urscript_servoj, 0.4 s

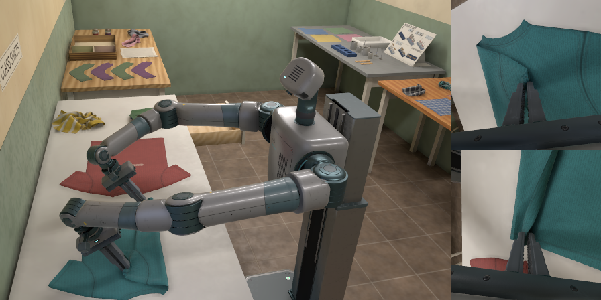R joints 85 31 -97 69 110 -104 -50, 596 -245 804, -54 1 -84, 84 -1 -54, 8. L joints 89 7 -108 42 118 -101 -58, 679 112 808, -46 1 -89, 89 0 -46, 7. Torso joints 610. Base. Camera 652 1155 1805, -24 -84 -49, -97 25 4
servoj([1.4873, 0.5332, -1.7011, 1.2092, 1.9281, -1.8238, -0.8667]) # right
rq_move(240) # right
servoj([1.5559, 0.1295, -1.8860, 0.7279, 2.0512, -1.7553, -1.0052]) # left
rq_move(240) # left
set_torso([0.610])
set_base([0.000, 0.000, 0.0000])

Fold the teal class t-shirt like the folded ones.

servoj([1.4902, 0.5257, -1.6996, 1.1976, 1.9274, -1.8332, -0.8777]) # right
rq_move(212) # right
servoj([1.5509, 0.1120, -1.8822, 0.6793, 2.0554, -1.7811, -1.0322]) # left
rq_move(211) # left
